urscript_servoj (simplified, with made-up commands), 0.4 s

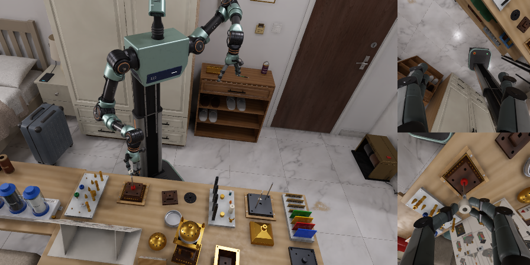R joints -10 21 115 10 -103 -6, 372 -357 212, 4 -19 -98, 98 22 0, 18, tips 0 -18 145, 12 17 146, -12 17 146. L joints 14 125 138 -55 76 -51, 314 327 581, 0 0 -100, 0 -100 0, 126, tips 0 75 145, 12 -74 147, -12 -74 147. Torso joints 942. Base. Camera 1280 -697 1377, -56 49 -67, 59 80 9
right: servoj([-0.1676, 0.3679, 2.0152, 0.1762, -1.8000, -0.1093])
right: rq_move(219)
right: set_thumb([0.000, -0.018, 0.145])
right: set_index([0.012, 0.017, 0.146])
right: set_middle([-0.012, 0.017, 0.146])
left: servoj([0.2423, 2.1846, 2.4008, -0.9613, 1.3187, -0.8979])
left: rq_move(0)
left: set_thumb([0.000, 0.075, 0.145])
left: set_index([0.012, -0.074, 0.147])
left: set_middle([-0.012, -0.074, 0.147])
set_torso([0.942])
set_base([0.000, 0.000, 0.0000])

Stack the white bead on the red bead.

right: servoj([-0.1779, 0.3109, 1.9528, 0.0938, -1.7295, -0.1433])
right: rq_move(249)
right: set_thumb([0.000, -0.011, 0.143])
right: set_index([0.012, 0.012, 0.145])
right: set_middle([-0.012, 0.011, 0.144])
left: servoj([0.2428, 2.1795, 2.3998, -0.9643, 1.3225, -0.8968])
set_base([0.000, 0.000, -0.0001])
